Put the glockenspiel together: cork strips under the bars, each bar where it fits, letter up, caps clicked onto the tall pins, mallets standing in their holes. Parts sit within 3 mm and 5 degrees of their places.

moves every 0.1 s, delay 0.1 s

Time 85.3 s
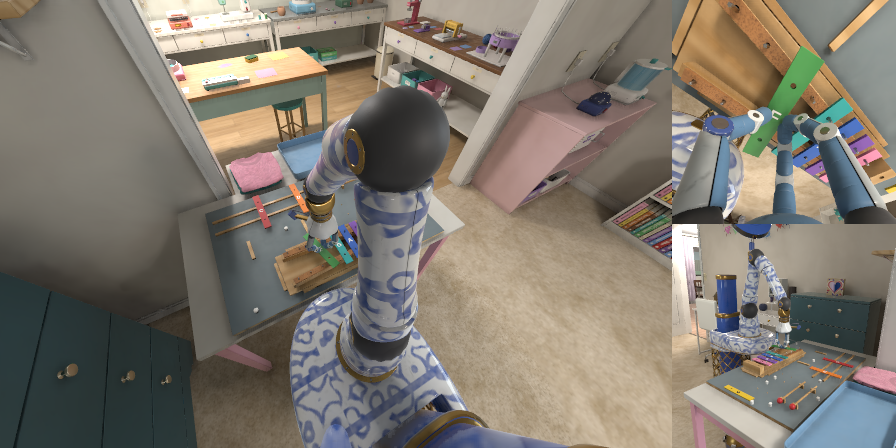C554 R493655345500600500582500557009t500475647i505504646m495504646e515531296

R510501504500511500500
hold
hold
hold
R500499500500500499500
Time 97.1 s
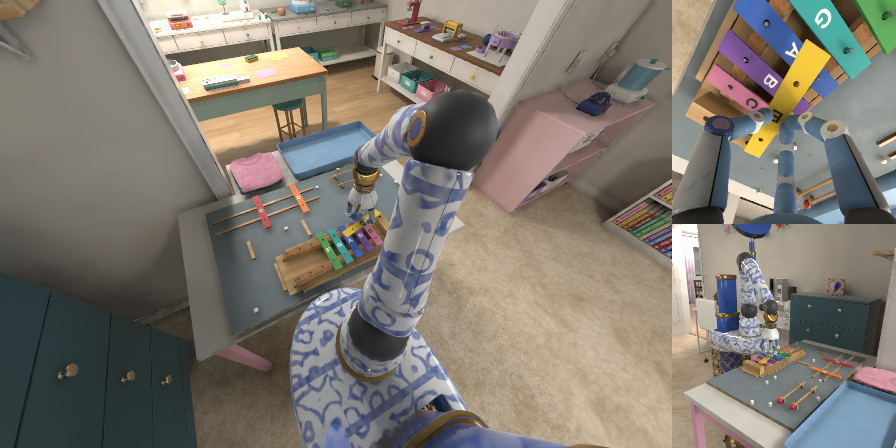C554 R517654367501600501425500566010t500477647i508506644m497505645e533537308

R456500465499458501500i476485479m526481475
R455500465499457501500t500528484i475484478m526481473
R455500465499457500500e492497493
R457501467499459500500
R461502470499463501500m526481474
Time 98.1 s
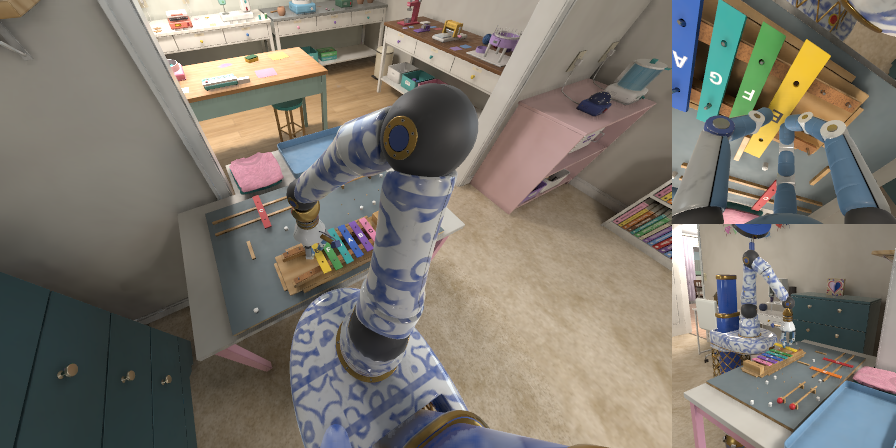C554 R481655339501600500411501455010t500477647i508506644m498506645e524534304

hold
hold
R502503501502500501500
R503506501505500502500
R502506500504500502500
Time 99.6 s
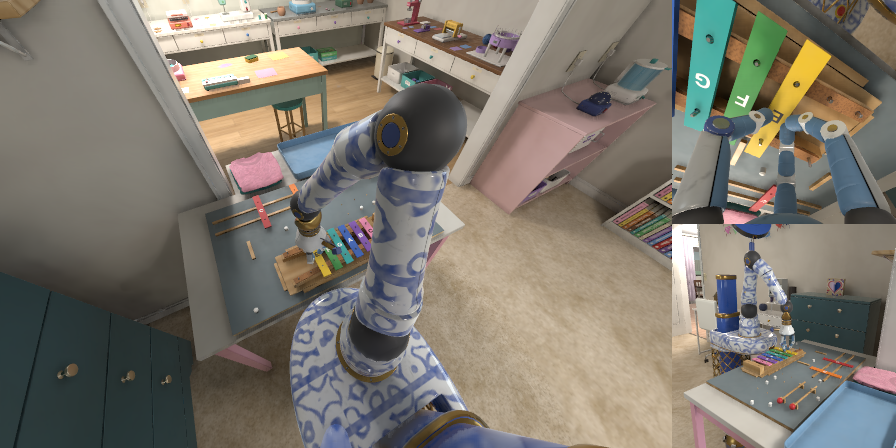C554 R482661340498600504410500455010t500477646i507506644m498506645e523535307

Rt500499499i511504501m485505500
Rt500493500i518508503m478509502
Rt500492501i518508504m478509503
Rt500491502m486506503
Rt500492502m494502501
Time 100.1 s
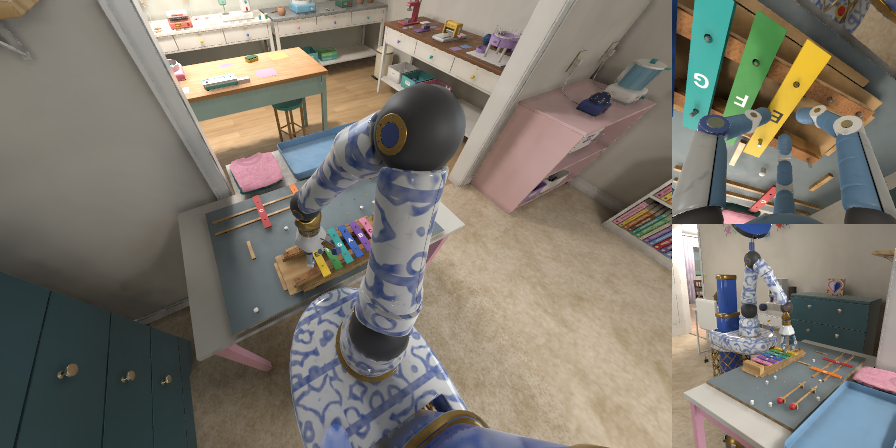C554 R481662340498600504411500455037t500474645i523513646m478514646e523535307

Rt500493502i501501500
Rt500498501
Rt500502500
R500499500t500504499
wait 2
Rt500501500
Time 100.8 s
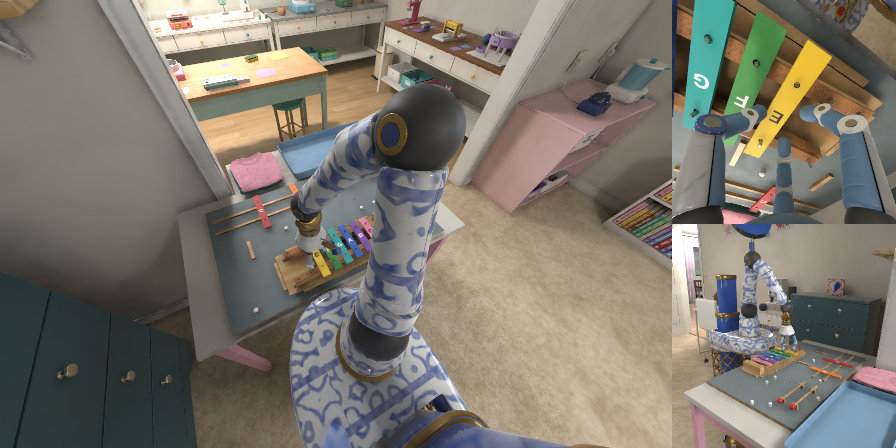C554 R482662340498600504410500455043t500470646i525515646m474515647e523535307

hold
R500495500t500499500i502501500m499501500
R500488501
R497482511
R492481527
R488485543
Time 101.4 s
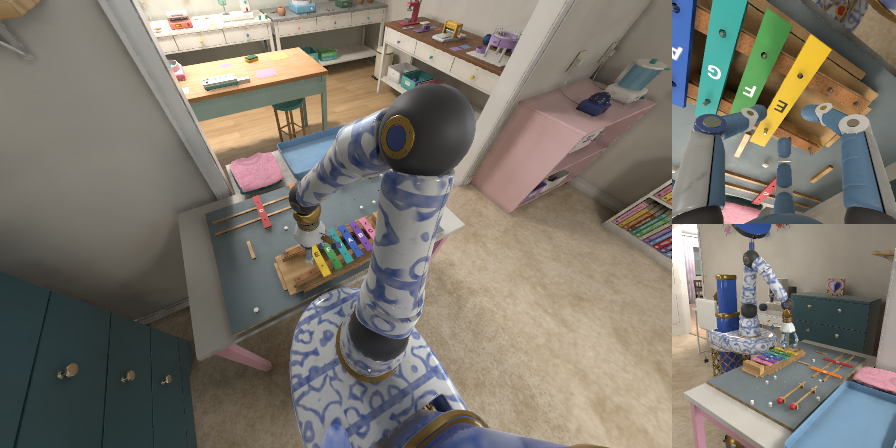C554 R481656343498600504410500455046t500469646i527516646m473516647e524534305

R485492553499500500500
R483497558499500499500
R482500561
R482501562500500500500e495533544
R483501561500500500500
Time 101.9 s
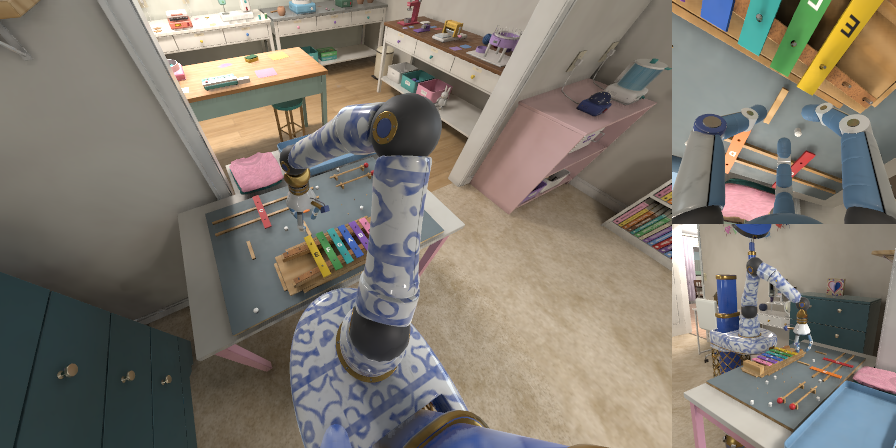C554 R472653375499600501411500455046t500469646i527516646m473516647e524548328

R483502561
R482504561500500499500
R484509557
R486515550
R489517538
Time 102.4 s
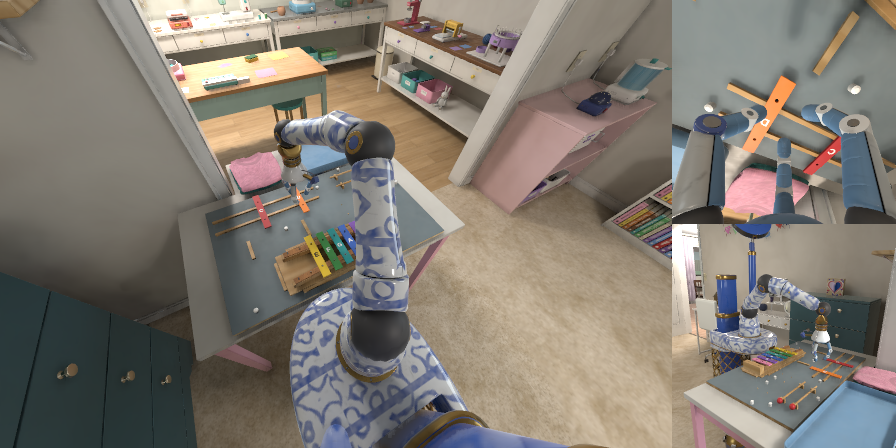C554 R463657404500600499411500455046t500469646i527516646m473516647e513570345

R492515525501500500500
R496510514
R498504506
hold
hold
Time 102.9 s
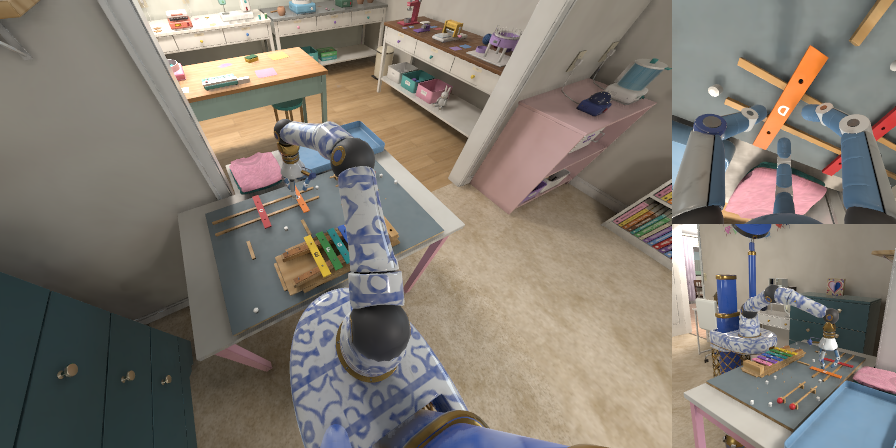C554 R461661411500600499411500455046t500469646i527516646m473516647e509578349

hold
hold
R499508499
R497517498501500500500
R497520498
R499516499
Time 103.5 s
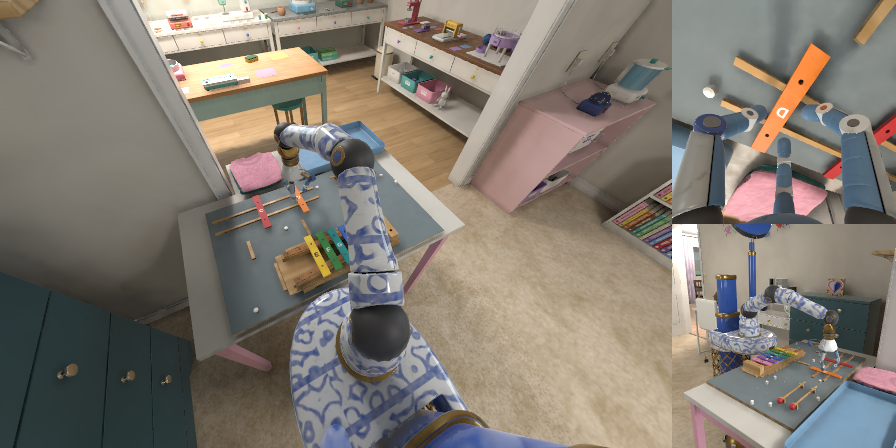C554 R460666411500600500411500455046t500469646i527516646m473516647e508579350

R500510499
hold
R500501500
hold
Rt500502500i498499500m502499500
Rt500505500i496498500m504498500
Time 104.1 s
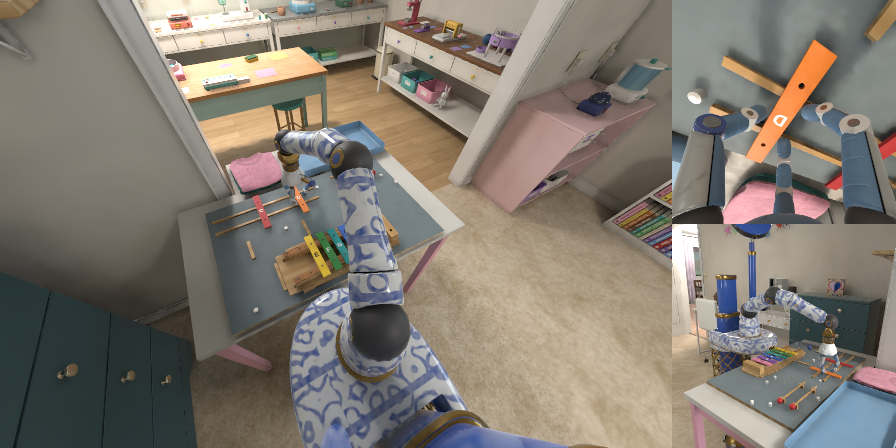C554 R460669411500600501411500455046t500469646i527516646m474515646e508580350

hold
Rt500504500m504498500
Rt500504500i496498500m505498500
Rt500505500m505497500
Rt500505500i497498500
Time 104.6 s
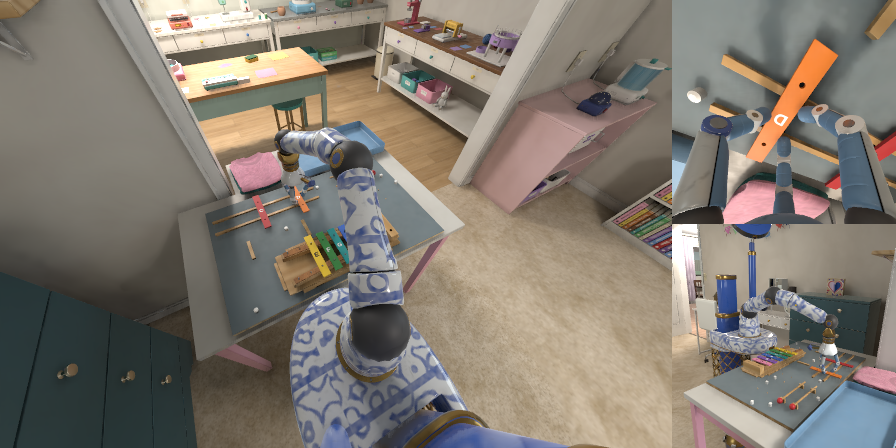C554 R460669411500600501411500455037t500475647i523513646m475514647e508580350

Rt500499500i496498500m506497499
Rm506496499
Ri496497500
Ri496497500m505497500
Ri496497500m505497500
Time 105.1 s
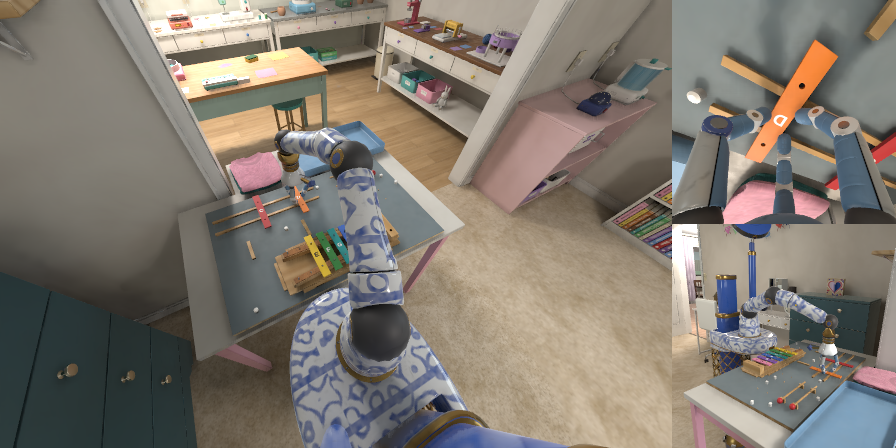C554 R460669411500600501411500455031t500475647i519512647m480512647e508580350

Ri496497500m505497500
Ri495496500m505496500
Ri495496499m506496499
R501501500i494495499m506495499
Ri494495499m506495499
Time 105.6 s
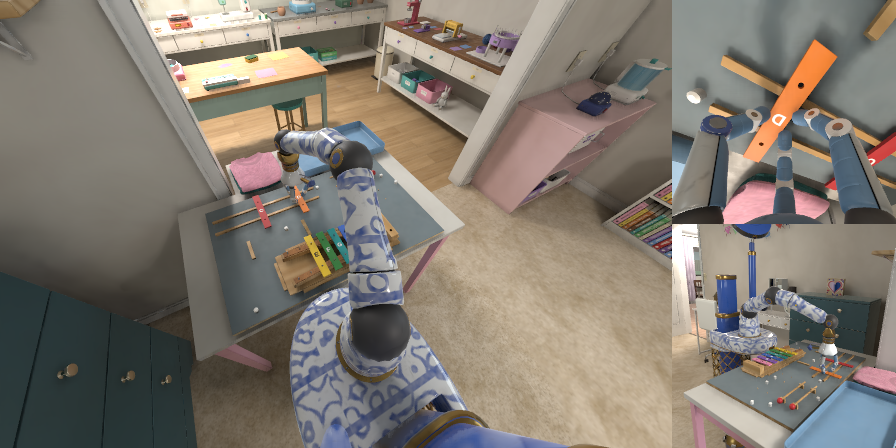C554 R460669411500600501411500455026t500474647i515511648m485510648e508580350

Rm506495499
Ri494495499m506495499
Ri494494499m507494499
Rt500502499i494494498m507494498
Ri493494498m507494498
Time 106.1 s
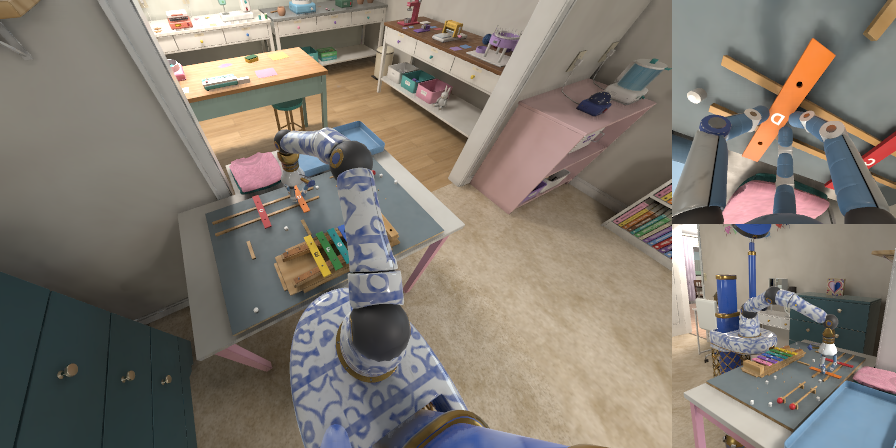C554 R460669411500600501411500455021t500472647i511508649m490508649e508580350

Rt500507498i492493495m509493495
Rt500509497i491493494m509492494
hold
Ri494494496
R501501500
R501500500
R501498500i493494496m507493495
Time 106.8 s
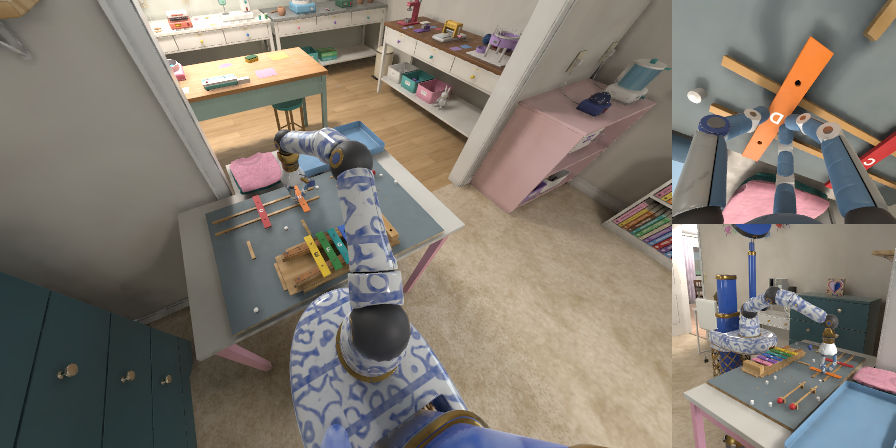C554 R460668411500600501411501455011t500476645i507505646m494505647e508580350

R501492500t500505498i492494495m508494494
R501485500t500507498i491494494m509493494
R500476496t500508497m510493493
R501471489t500509497i489494493m511493493e509481492
R503474471t500510496i488493492m512493492
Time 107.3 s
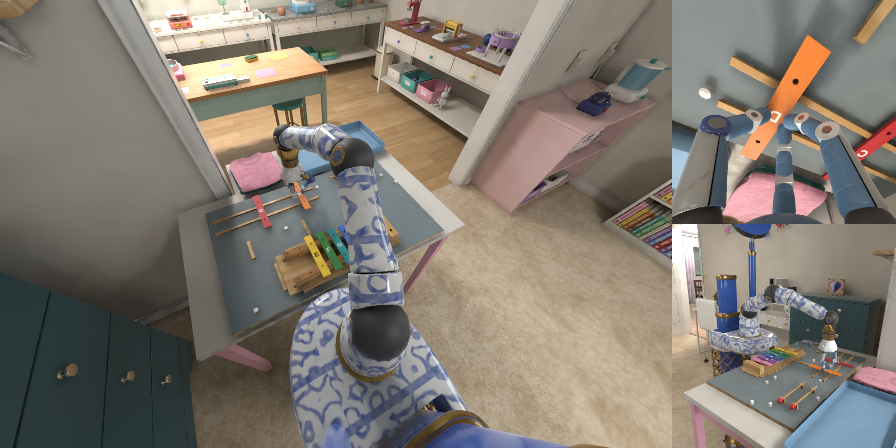C554 R460661410500600501411500455010t500474646i506504646m494504646e510574348

R505481455t500511496m513492491
R506489444t500512495i487492491m514491490
R507495440t500513495i486491490m515491489
R508498439t500514495i485491490m516490489
R507499438498500500500t500515494i484490489m517490488
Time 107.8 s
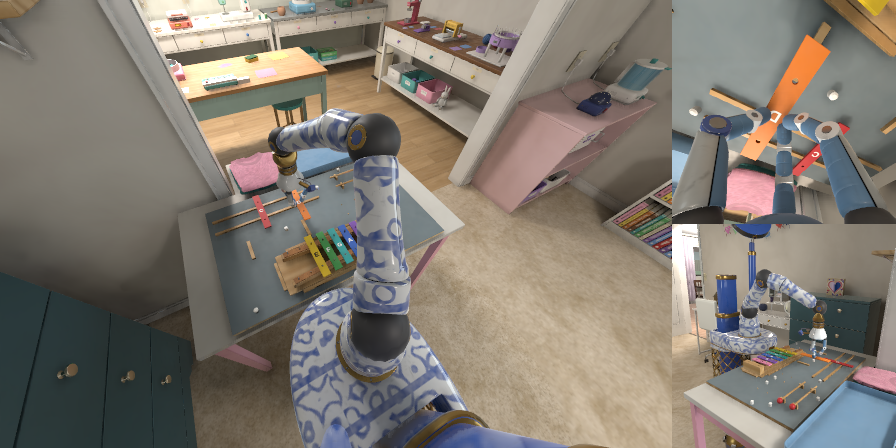C554 R463654384500600502411501455010t500474646i506503646m495503646e518553333

R507499439t500516493i483490488m518489487
R507500439t500517493i482489487m519489486e506475470
R507500439t500518492i481489486m519488485
R507500439i480488485m520488484
R506501444t500519491i479488484m521487483
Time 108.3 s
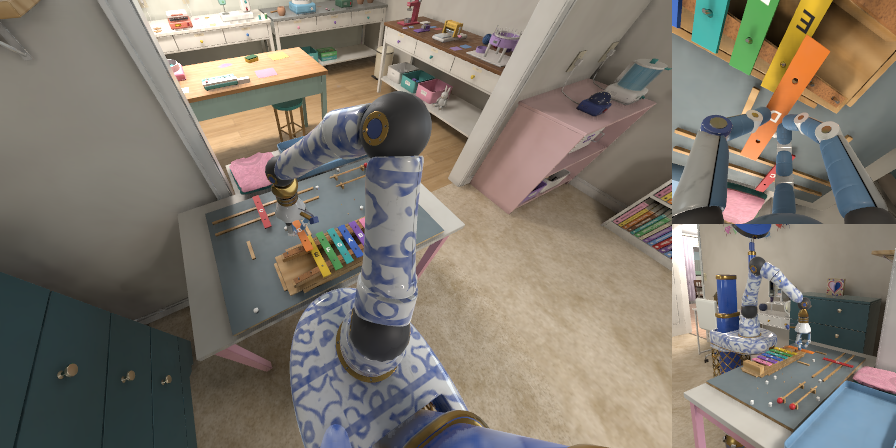C554 R466654356500600501411500455009t500475647i506503646m495503646e520542320

R505503453t500520491i478487483m522487482
R504503465t500521490i478487482m523486481
R503502477t500522490i477486481m524486480
R501501489t500522489i476486480m525485479
Rt500523489i475485479m525485478
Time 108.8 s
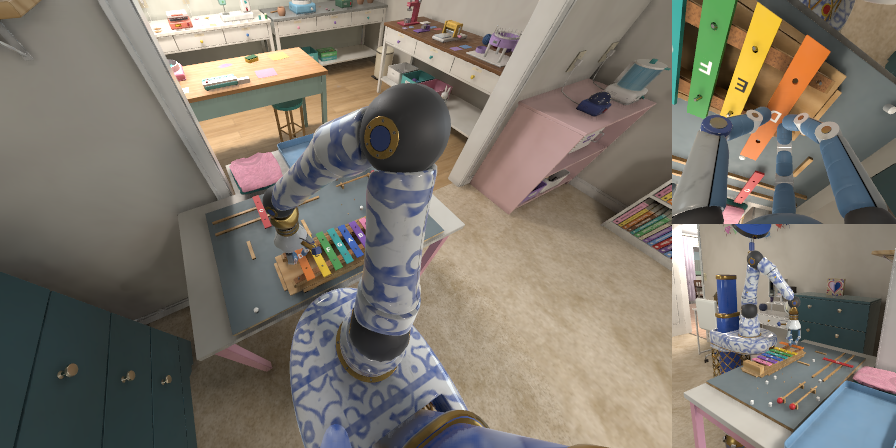C554 R469655334500600501411500455009t500475646i505504645m495503646e519535306

Rt500524488i474485478m526484477
R500499500499500499500t500525488i474484477m527484476
Rt500525487i473484476m528483475
Rt500526487i472483475m529483474
R501500501t500527486i472483474m529482473
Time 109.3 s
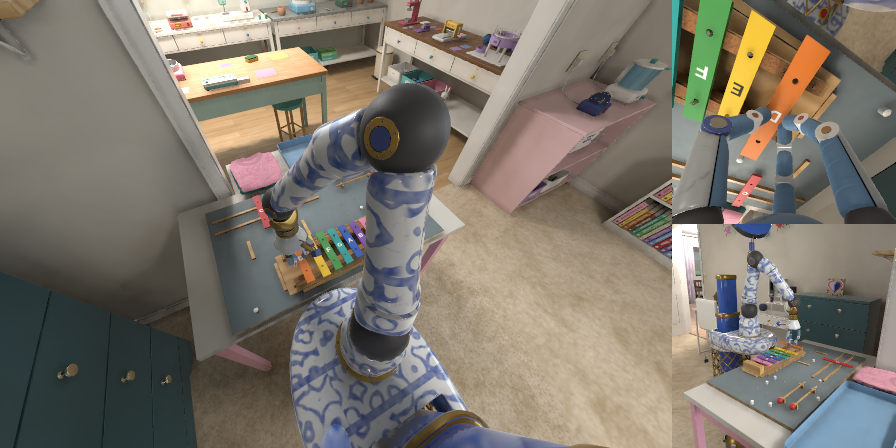C554 R469655333501600500411500455009t500475646i505504645m495504646e519535306

R504502503500499500500i471483473m530482472
R508504505
R507505504500499501500
R504506502
R501507500
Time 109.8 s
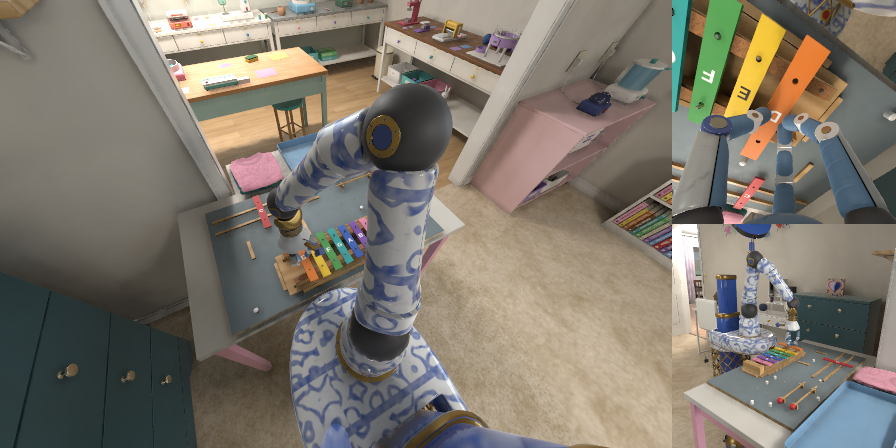C554 R471657334500600499411500454009t500475646i505504645m495504646e520535307

R500507500
R500507500
R500507500
R500505500
hold
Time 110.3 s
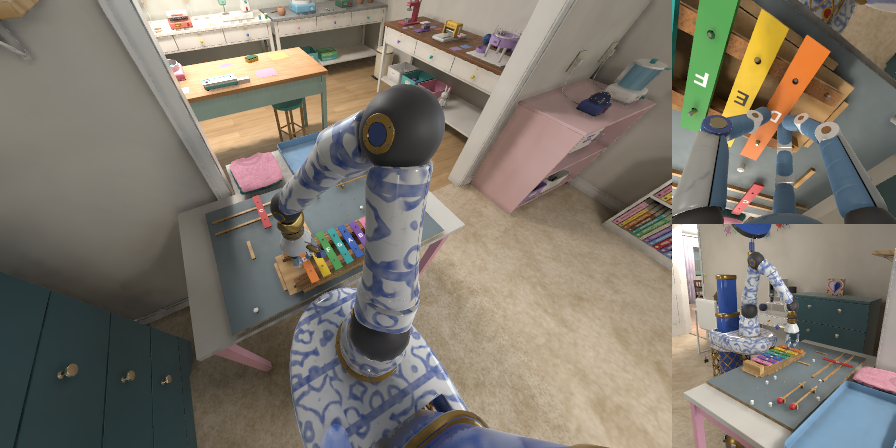C554 R472661334500600499411500454009t500475646i505504645m495504646e519537310

hold
Rt500525487i475485477m526484476
R500501500t500514494i491494491m509494490
Rt500501499i512506500m487506500
Rt500495500i520511501m479511501
Rt500494501i519510503
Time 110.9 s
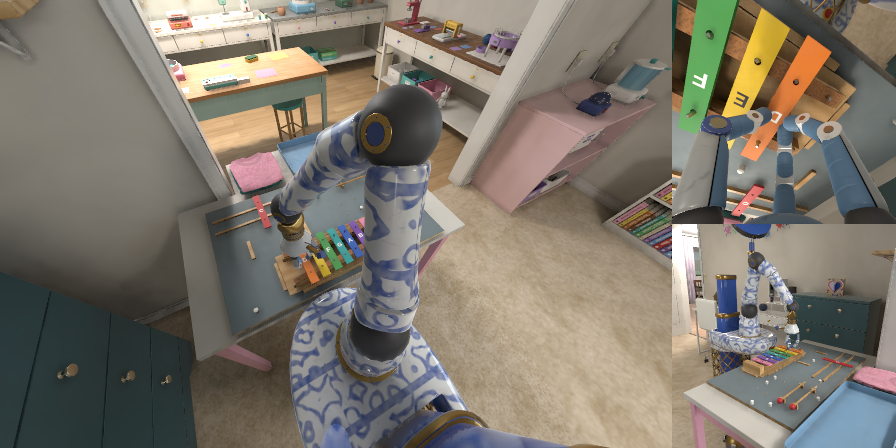C554 R472662334500600500411500454011t500476646i506505644m494505644e518537311

Rt500493501i513507502
Rt500494502
hold
hold
hold
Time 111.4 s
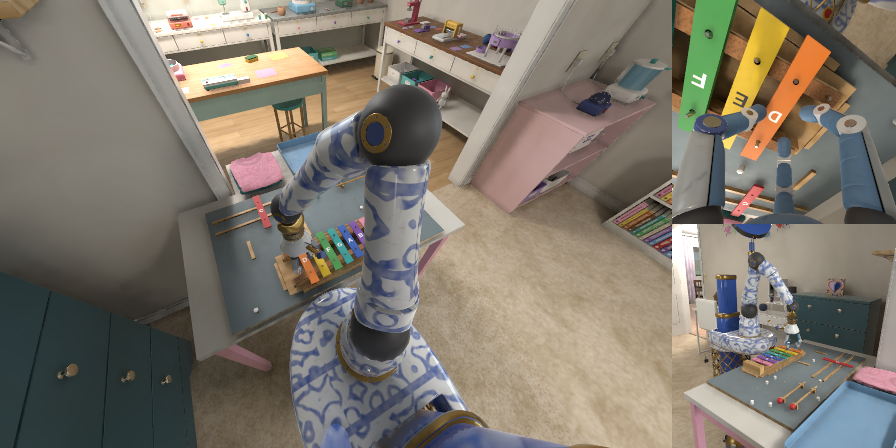C554 R472662334500600500411500454045t500468647i525515647m474515646e519537311

R500499500
Rt500501500
Rt500502499
Rt500503499
hold
R500496500t500499500i501501500m499500500
R499488501t500499500
R493482509
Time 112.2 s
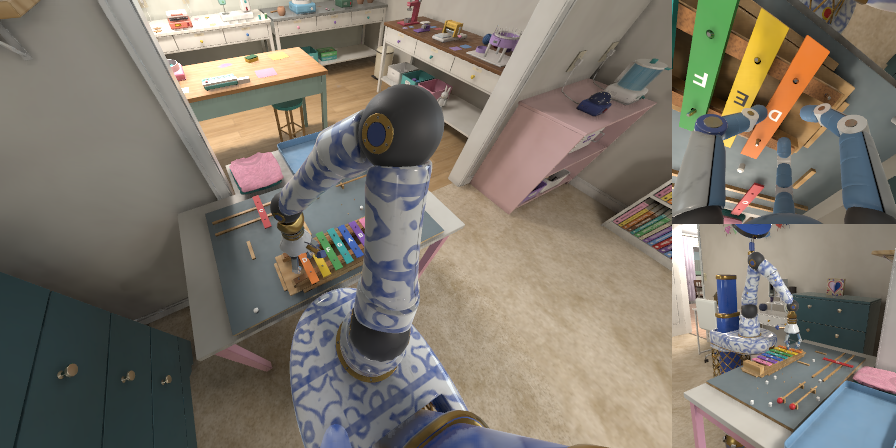C554 R471659335500600500411500454045t500469647i526515647m474515646e519536309

R483482522i501500500
R473486536
R466492545e490521538
R462497548e485527542
R461500550501501500500e480530539
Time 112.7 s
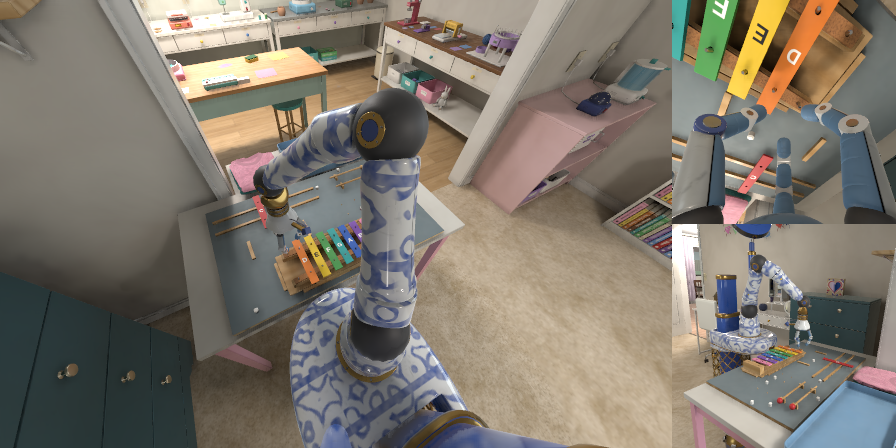C554 R459653350500600499411500454046t500469647i527515647m473515646e517541317

R461501550e477532535
R461500549
R461502550
R461505550
R464509546
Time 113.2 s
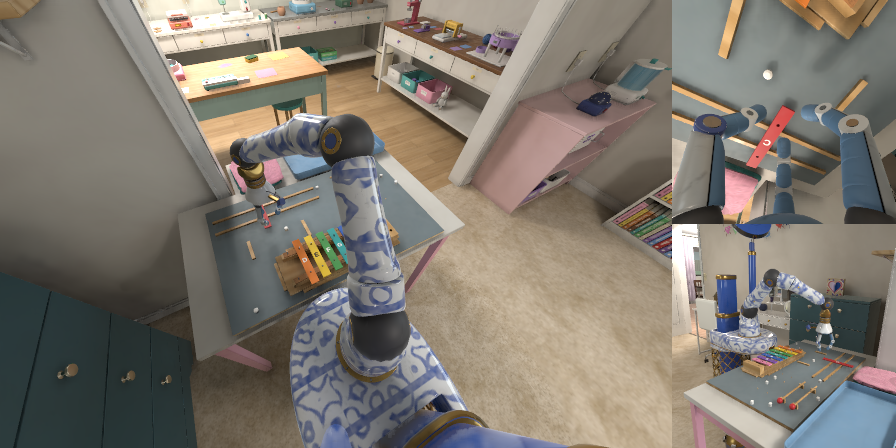C554 R439654376501600498411500455046t500469647i527515647m473515646e505558336

R468515541
R476517531
R484515521
R491510512
hold
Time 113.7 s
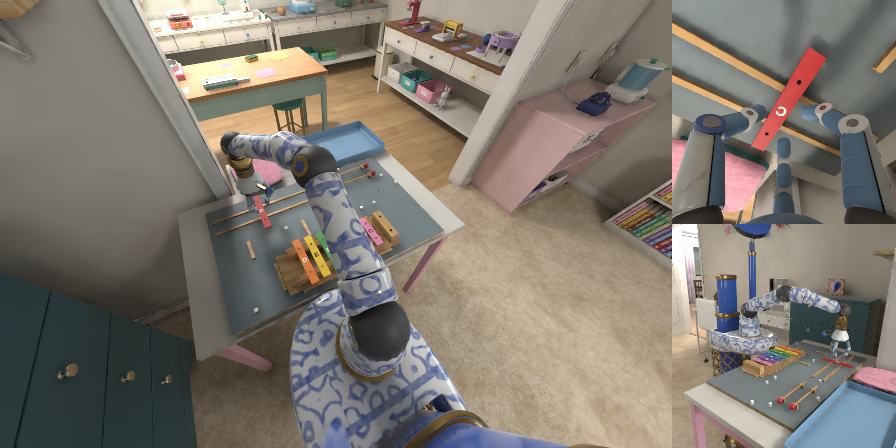C554 R426661393501600499411500455046t500469647i527515647m473515646e488579344

hold
hold
hold
hold
R499508499500501500500
R498517498
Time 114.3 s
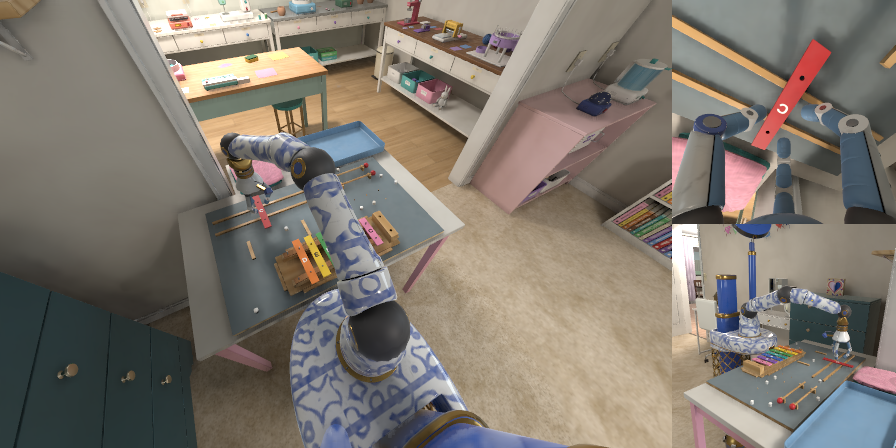C554 R426661393500600500411500455046t500469647i527515647m473515646e487580344

R498520498
R499517499
R500509499
R500503500
hold
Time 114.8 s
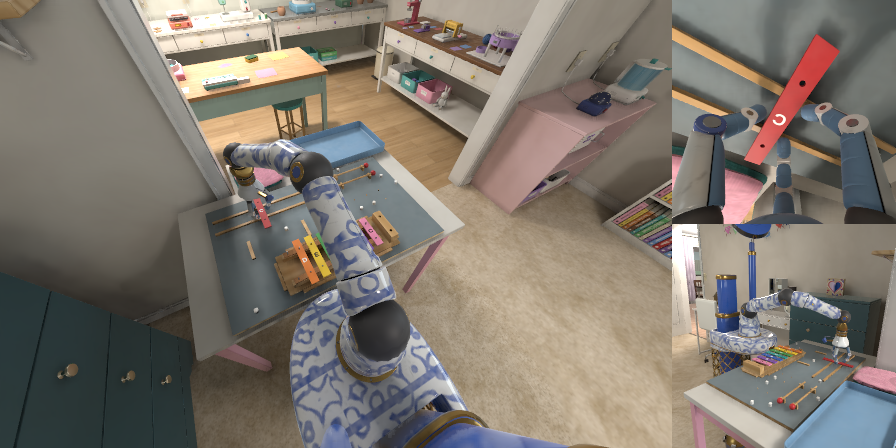C554 R425669393500600500410500455046t500469647i527515646m473515646e486583345

Rm500501500
Rt500503500i498499500m502500500
Rt500505500i496498500m504498500
Rt500505500
R500501500501500500500t500505500i496498500
Rt500505500i495498500m504498500
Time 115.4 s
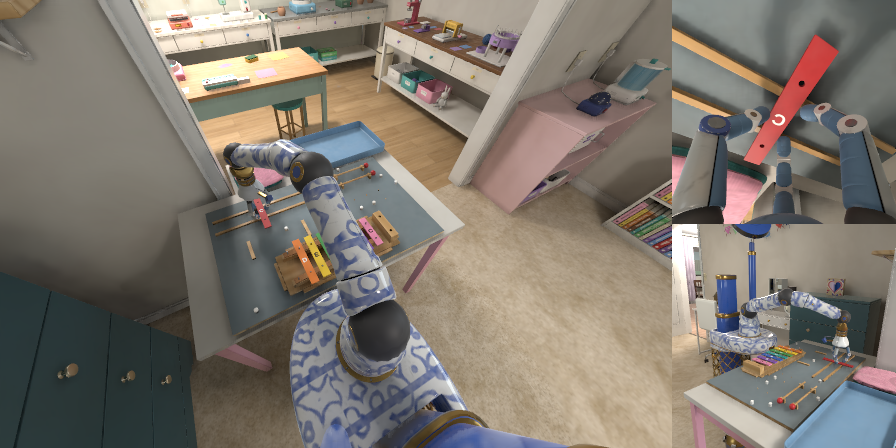C554 R425669393500600500410500455040t500473647i526515647m476513646e486584345

Rt500505500i495498500
Rt500500499m504498500
Rt500499499i494497499m504498500
Rm504497500
Rm504497500
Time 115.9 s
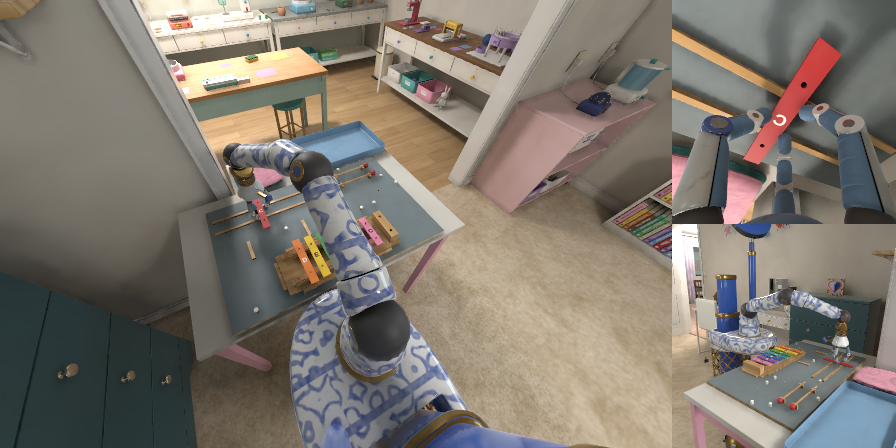C554 R425669393500600500411500455034t500475646i524514647m481512647e486583345

Rt500499501i495497500m504497500
Ri496497500m504497500
Ri496497500m504496500
Ri495497500m505496500
Rm505495499
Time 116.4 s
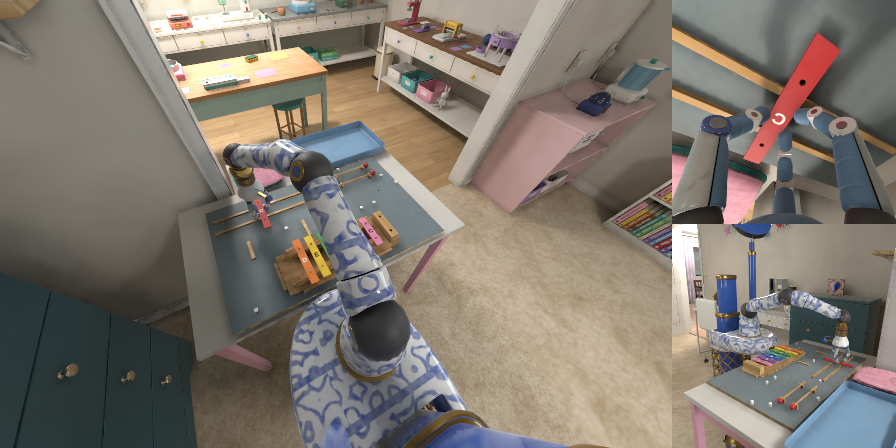C554 R425669393500600501410500455028t500473647i518511647m485511648e486583345

Ri495496499m506495499
Rt500501499i494496499m506495498
Ri495496499m506495499
Ri495496499m506494498
Ri495496500m506494499
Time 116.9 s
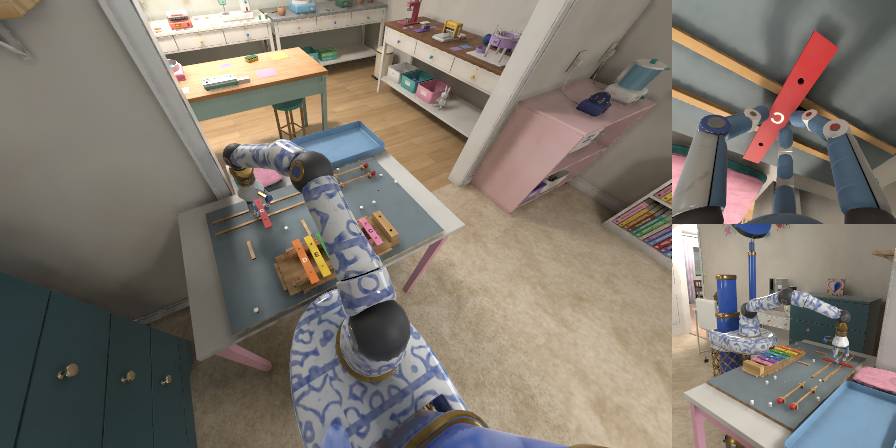C554 R425669393500600501410500455022t500472647i512508647m489509648e486583345

Rt500501500m506494499
Ri495496499m506494498
Ri494495498m506494498
Ri494495499
Rt500509497i492494495m509492494
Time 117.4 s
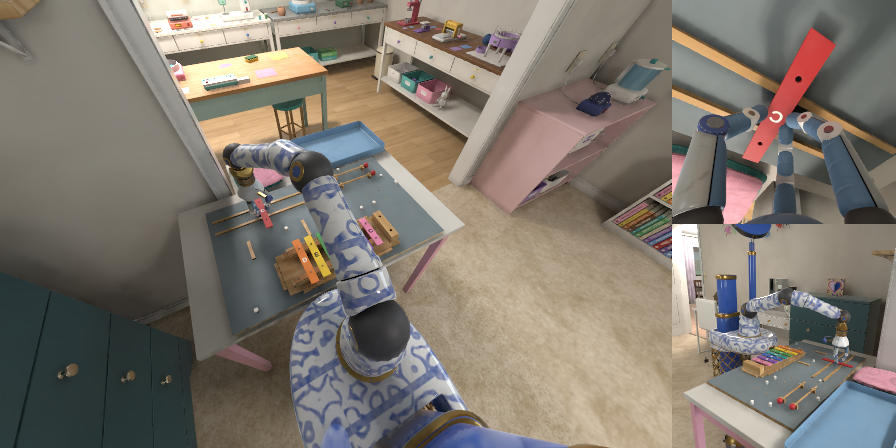C554 R425669393500600501410500455017t500470648i508506648m493506649e486583345

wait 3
R501501500
R501500500
R501497500
R501491500
R501483499t500505498i492495495m509494494
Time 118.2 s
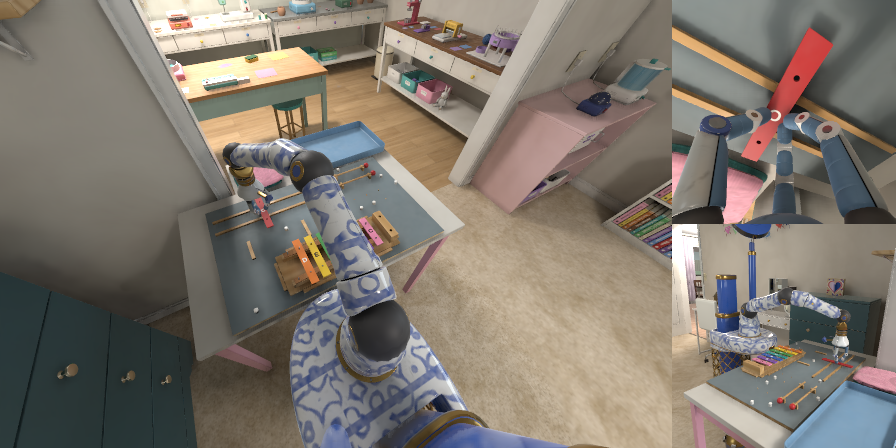C554 R425667393500600501410501455011t500474646i507504646m495504647e487582344

R503474494t500506498i491495495m510494494e509485497
R507469486t500507497i490495494m511493493
R516474470t500509497i489494493m512493492
R525483453499500500500i488494493m513492492
R531491444t500510496i487493492m514492491
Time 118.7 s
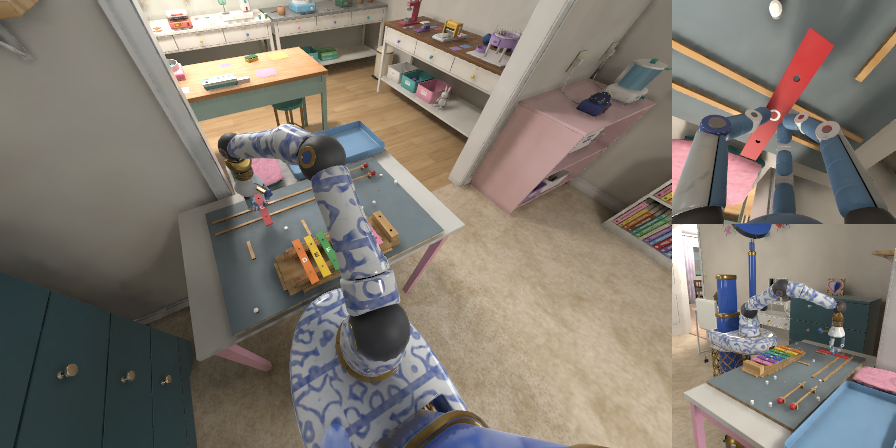C554 R430656384500600501410500456010t500474646i507503646m495503646e493571342

R532496441t500511496i486493491m515491490
R531499441t500512495i485492490m515491489
R532499440t500513495i484491489m516490488e523467471
R532499441t500514494i483491488m517490487
R531500443t500515494m518489487
